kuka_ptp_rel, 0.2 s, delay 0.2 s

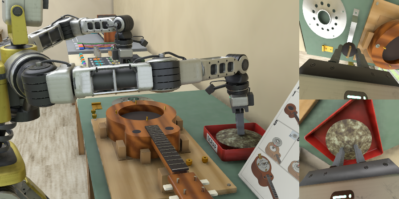R joints 96 29 -103 43 -85 81 -129, 626 -324 45, 11 -9 -99, 61 79 0, 30. L joints 103 35 -89 99 -78 96 -131, 439 125 131, 0 0 -100, -27 -96 0, 41. Torso joints 348. Base. Camera -146 -1092 485, 47 82 -31, 87 -50 0

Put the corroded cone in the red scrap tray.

R: PTP_REL {A1 -0.62, A2 -0.02, A3 -0.04, A4 -0.03, A5 -0.12, A6 -0.63, A7 0.07}
R: GRIP(22.5)
L: GRIP(30.9)
